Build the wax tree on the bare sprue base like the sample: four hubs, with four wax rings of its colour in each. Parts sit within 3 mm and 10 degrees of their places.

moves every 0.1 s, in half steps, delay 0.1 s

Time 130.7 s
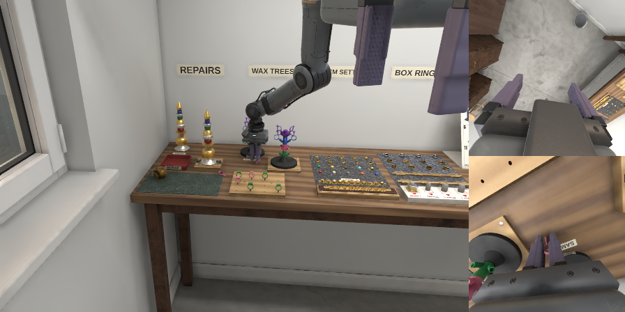C523 R526652601500600500406500535014e565551537 L540517328500600500475500597094e611425324

R503524500
R501518501500500500492
R500510500
hold
hold
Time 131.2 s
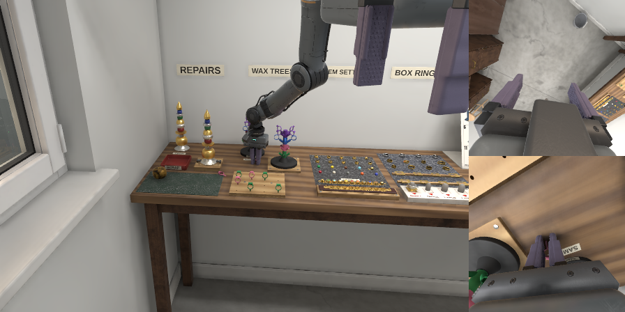C523 R526657602500600500406500535014e563550539 L540517328500600500475500597094e611425324

hold
hold
R497500500
R497496500500508500500
R497490500500520500500
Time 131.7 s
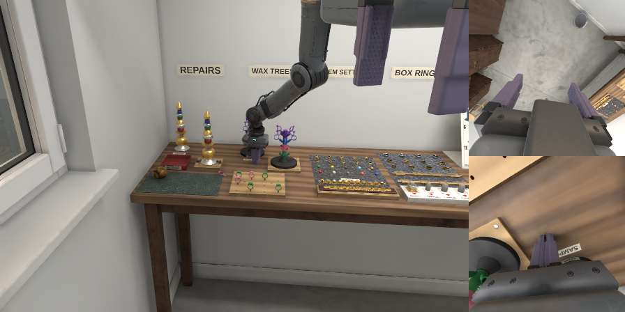C523 R526657601500600500406500535003e563550539 L541517328500600500475500597094e611425324

R494490500500534500500
R490492502500548500500
R485492505500556500500
R479492505500558500500
R475494507500558500500
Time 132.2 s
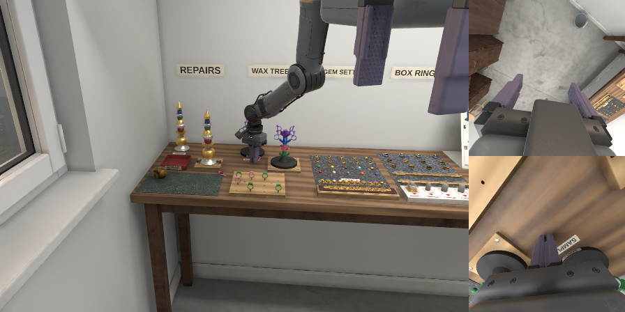C523 R524655602500600500425500566003e559552535 L541517328500600500475500597094e611425324

R472494507500558500500
R469494510500556500500
R467496510500556500500
R465498509501558499500e464492510
R465500509501558499500
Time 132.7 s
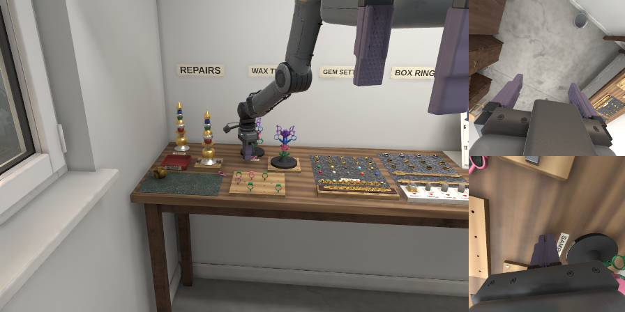C523 R516653604499600500470500596003e548551534 L541517328500600500475500597094e611425324

R467500510500558500500
R465500509500558500500
R469502507500558500500
R472506507500556500500
R476506508500556500500
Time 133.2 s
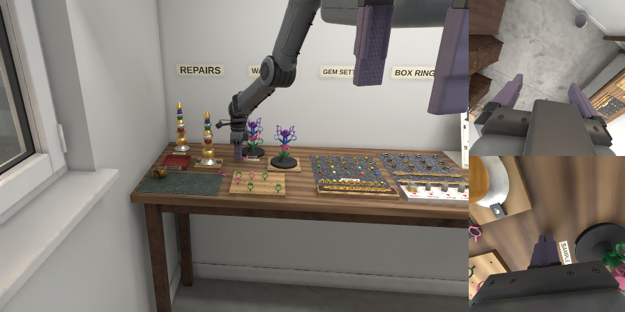C523 R507654607500600500526500596003e537548539 L540517328500600500475500597094e611425324

R478506507501556499500
R486508504501554499500
R490510502500546500500
R496512502500532500500
R499510501500520500527e498488523
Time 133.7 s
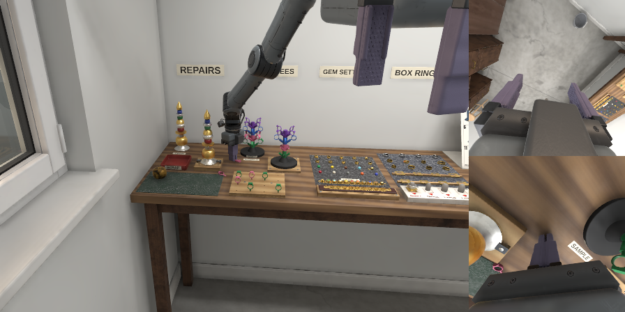C523 R502656608500600500570500571003e528541547 L540517328500600500475500597094e611425324

R500506500500510500500e502496510
hold
hold
hold
hold
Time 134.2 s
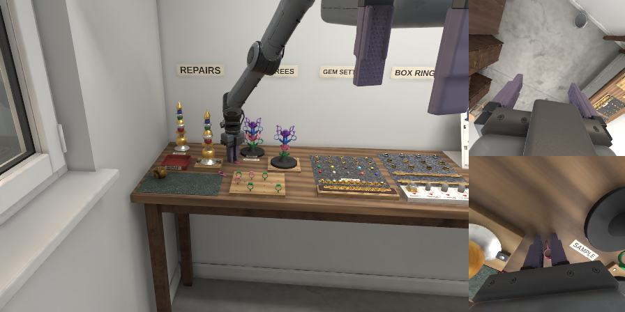C523 R502657608500600500577500564026e528540550 L541517329500600500475500597094e611425324

R499498499
R500486500500496500500
R501472501501488501500
R503466500503472503500
R507462501506456503500
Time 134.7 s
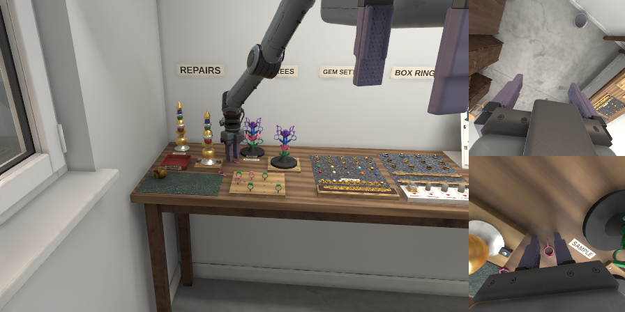C523 R501654609499600501574500567030e528542544 L540517329500600500475500597094e611425324

R510458504507444504500
R512454505509438502500
R513454506509438502500
R513458506509438502500
R515460508510436501500e550516475
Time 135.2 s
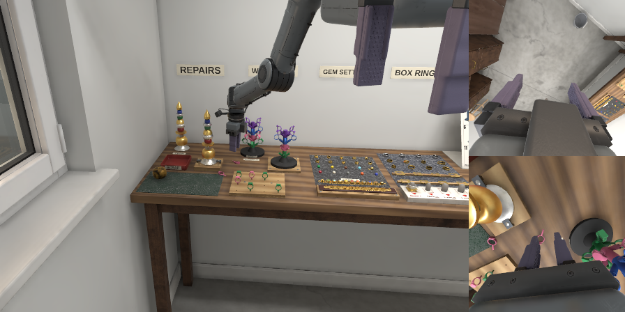C523 R504642609495600506532496595030e537550530 L541517328500600500475500597094e611425324

R513462506511438499500
R513464506511438499500
R510466504511438499500
R512470505513440498500
R512472505514440496500
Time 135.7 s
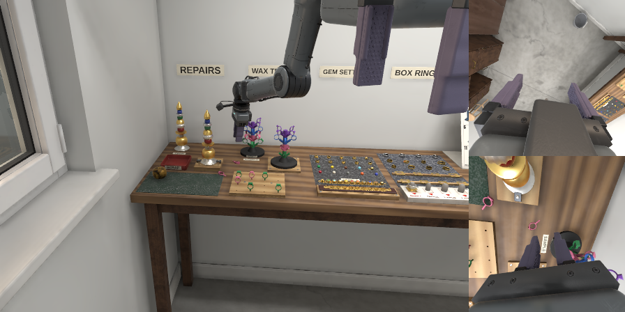C523 R507632611490599512472486595030e548553524 L540517328500600500475500597094e611425324

R510472504514440496500
R509476502514444496500
R506488503508466500500
R501498501503488500500
hold
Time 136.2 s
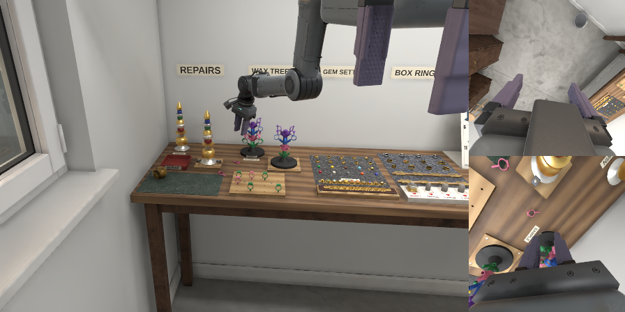C523 R510625612485597518430477568030e555554522 L541517328500600500475500597094e611425324

hold
R504492501507476498500e519500503
R507484501513450495500e533500505
R510482501517440494500
R504484501518438492500
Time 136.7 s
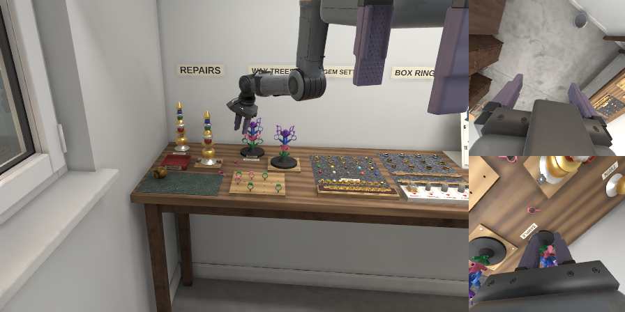C523 R511623612484597520418476552030e559554523 L541517328500600500475500597094e611425324

R504488501518440492500
R504490501518440492500
R503492500519440491500
R503494500521442489500
R501496499521442489500
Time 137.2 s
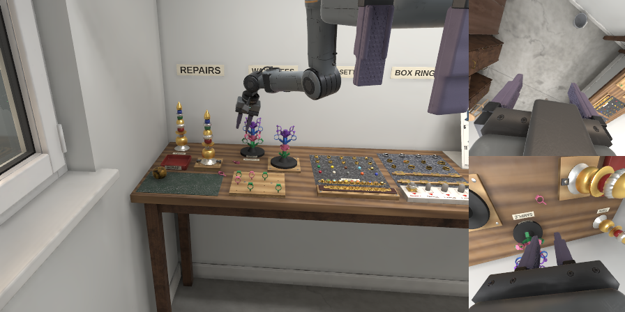C523 R512620612478594526402479493030e571553525 L540517328500600500475500597094e611425324

R500498497521442489500
R500502497522444488500
R500504497522444488500
R500504497523444486500
R498506496525444485500
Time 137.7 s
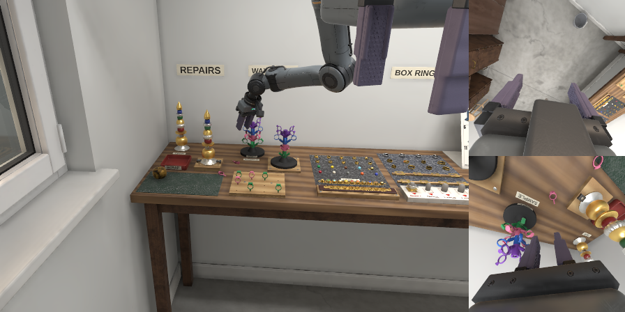C523 R512620611473591532420498440030e586548533 L541517328500600500475500597094e611425324

R498508496525444485500
R498510496525446485500
R496512496526446483500
R494514495525446482500
R495516493526446480500
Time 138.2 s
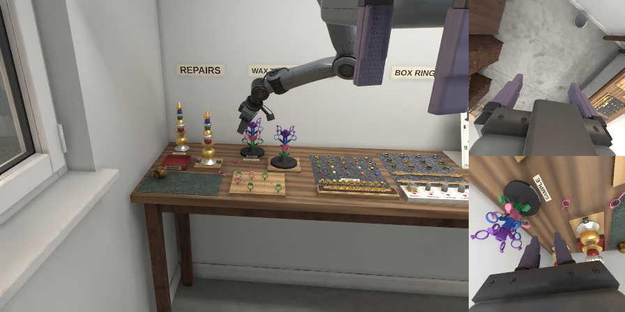C523 R511622610469587538463526411030e596540543 L541517328500600500475500597094e611425324

R495518493527446482500
R495520493527448482500
R494522495529448480500
R493522493530448479500
R493524493530450479500
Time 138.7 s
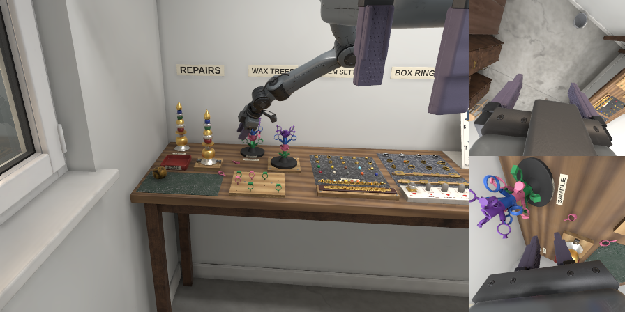C523 R510628609464583543517551416030e598532554 L541517328500600500475500597094e611425324

R493526493530450479500
R493526493531450477500
R493526493530452476500
R491526492530452476500
R493526493533454476500
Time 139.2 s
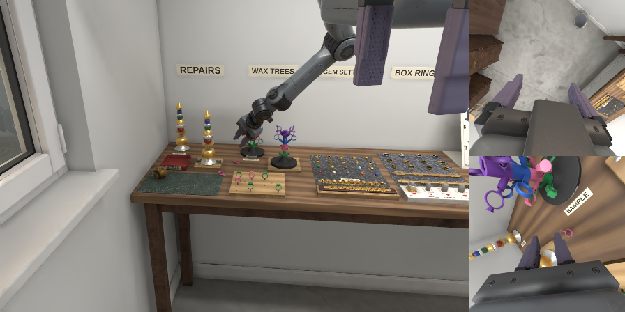C523 R508635607460578548563562453030e592529563 L541517328500600500475500597094e611425324

R493528493534454474500
R493528493534454474500
R493526496534454474500
R494526495534456471500
R493524493534456471500
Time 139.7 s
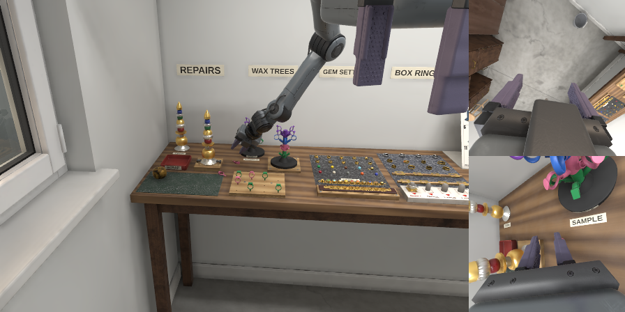C523 R506642605455572553587549506030e581530568 L541517328500600500475500597094e611425324

R494522495534456471500
R497520497535458473500
R497514497534464474500
R497510497529470477500
R499508499522476482500
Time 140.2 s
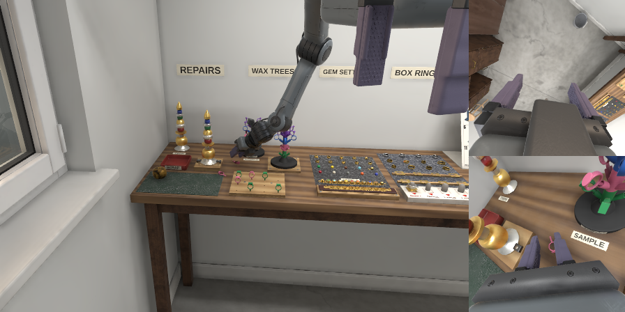C523 R504648604452566558584516552030e572534567 L540517328500600500475500597094e611425324

R500506500515482487500
R501504499508490491500
R500502500503498497500
R500502500
hold
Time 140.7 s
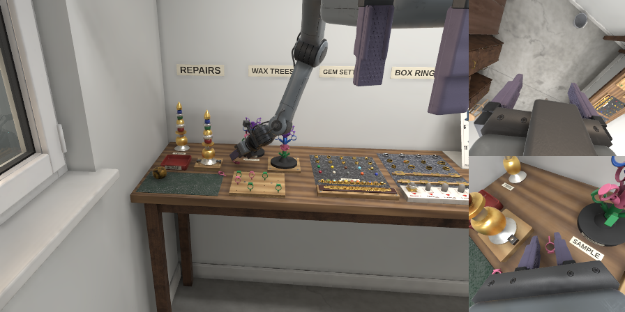C523 R504649604451564559577499564030e568535566 L541517328500600500475500597094e611425324

hold
R500502500
hold
hold
hold
R502510504
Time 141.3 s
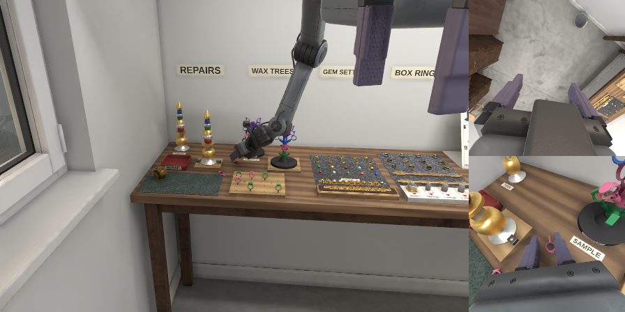C523 R504650604451564559577500564030e568535566 L540517328500600500475500597094e611425324

R503520506
R503524503
R500520500500500500491
R500512500
hold
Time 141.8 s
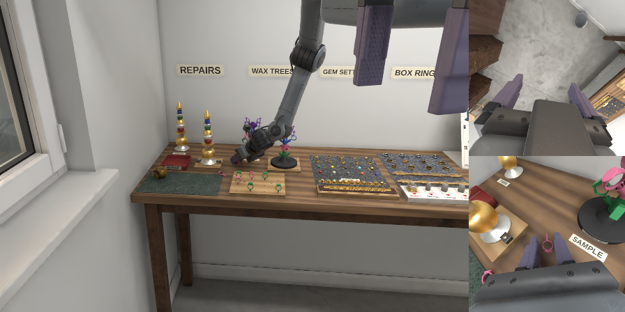C523 R504654605451564559577500564030e566539561 L541517328500600500475500597094e611425324

hold
R500500500
R500484500498500490500
R501466499496496480500
R504462493494490465500
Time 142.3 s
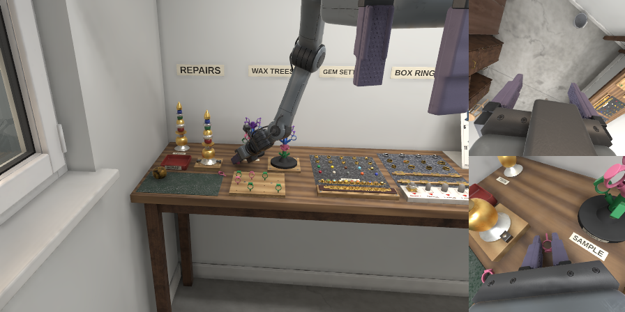C523 R505654604453566558577498564022e567537564 L541516328500600500475500597094e611425324

R511470473489486452500
R517480451485482446500
R528488436483480444500
R534486420483478444500
R538482413482478446500
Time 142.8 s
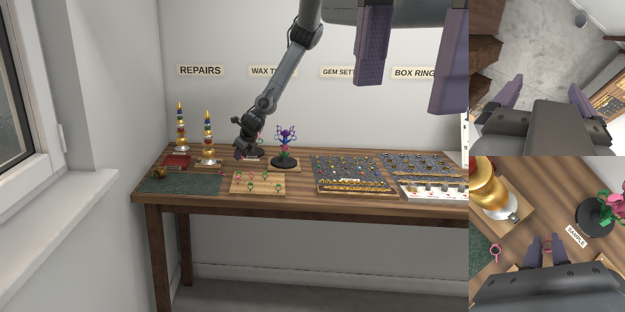C523 R509646595478586545561476575022e566521580 L540517329500600500475500597094e611425324

R536478419478478447500
R531476431475476447500
R524482446473476449500
R518492457471478452500
R513502468468478452500
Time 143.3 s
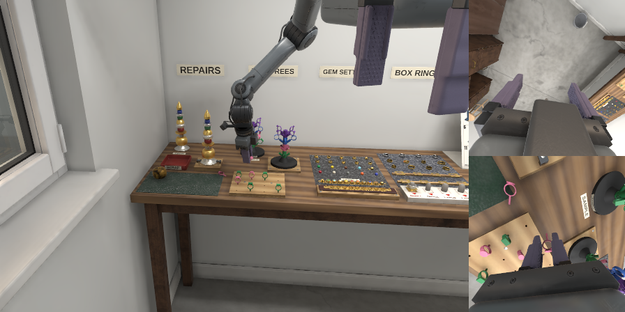C523 R517641575515595526528471592022e560523579 L540517328500600500475500597094e611425324

R509508478468478452500
R505514486467480456500
R502518491468484463500
R501518496479490476500
R500516494488494486500
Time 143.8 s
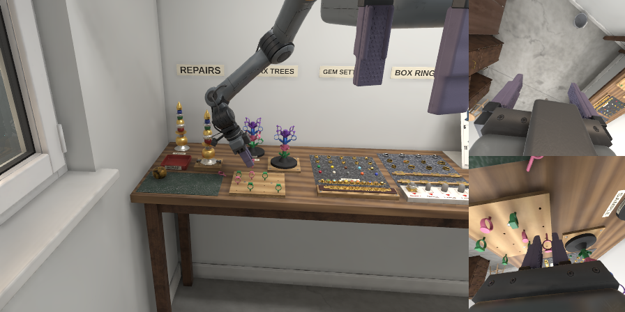C523 R520644570550587504501495600022e537532566 L540517328500600500475500597094e611425324

R503512497
R500506500
hold
hold
R500502500
hold
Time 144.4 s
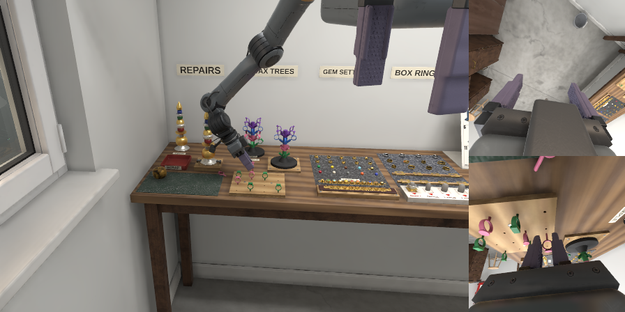C523 R520646569555584501499500600022e530534560 L540517328500600500475500597094e611425324

hold
hold
hold
R500504500500498500500
R500508500500496500500
R499512499
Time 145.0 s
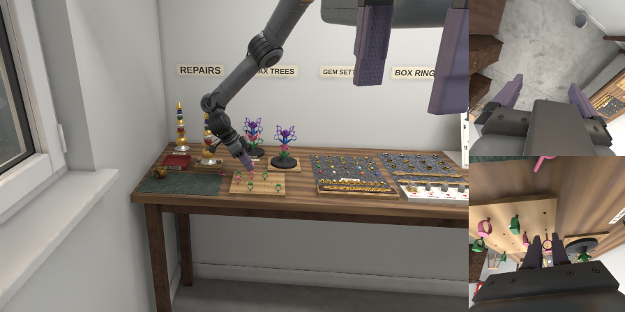C523 R520647569555584501497500600022e529534560 L540517329500600500475500597094e611425324

R499512501
R499512501
R500512500
R501510499
hold
